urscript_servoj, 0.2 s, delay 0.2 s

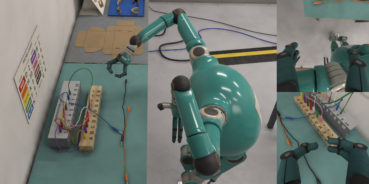R joints 99 99 -86 116 -69 24 -124, 556 -256 154, 55 54 -64, 81 -54 23, 21, tips 0 -20 129, 12 18 130, -12 19 131. L joints 117 107 -34 132 -33 115 -17, 224 291 350, 0 -1 -100, 0 -100 1, 126, tips 0 75 145, 12 -74 147, -12 -74 147. Torso joints 413. Base. Camera 344 1255 1449, 3 -73 -69, -100 -4 0
servoj([1.7334, 1.7366, -1.4964, 2.0195, -1.2128, 0.4199, -2.1635]) # right
rq_move(212) # right
set_thumb([0.000, -0.020, 0.129]) # right
set_index([0.012, 0.018, 0.130]) # right
set_middle([-0.012, 0.019, 0.131]) # right
servoj([2.0465, 1.8606, -0.5995, 2.3027, -0.5741, 2.0129, -0.3048]) # left
rq_move(0) # left
set_thumb([0.000, 0.075, 0.145]) # left
set_index([0.012, -0.074, 0.147]) # left
set_middle([-0.012, -0.074, 0.147]) # left
set_torso([0.413])
set_base([0.000, 0.000, 0.0000])

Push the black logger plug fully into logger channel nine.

servoj([1.8146, 1.7198, -1.4620, 1.9234, -1.2961, 1.0168, -2.3038]) # right
rq_move(211) # right
set_thumb([0.000, -0.020, 0.130]) # right
servoj([2.0464, 1.8600, -0.5998, 2.3024, -0.5752, 2.0128, -0.3053]) # left
set_base([0.000, 0.000, 0.0001])
